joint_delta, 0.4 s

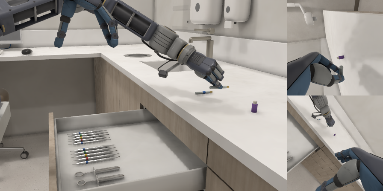R joints 3 -20 6 146 1 17 1, 497 -109 1008, 0 0 -100, 100 0 0, 81, tips 13 -10 103, 18 89 104, 3 90 105, -11 90 102. L joints 30 65 50 81 40 13 -153, 897 39 857, 70 -5 -71, -7 99 -14, 0, tips 11 -28 105, 14 -44 106, 5 -37 58, -9 -34 52. Torso joints 462. Camera 433 -660 1053, 30 91 -27, 95 -31 0

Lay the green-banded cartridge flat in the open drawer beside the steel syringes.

R500499500500500501500500 L547500548568475460496500t502494498i500504499m500500501r500500500
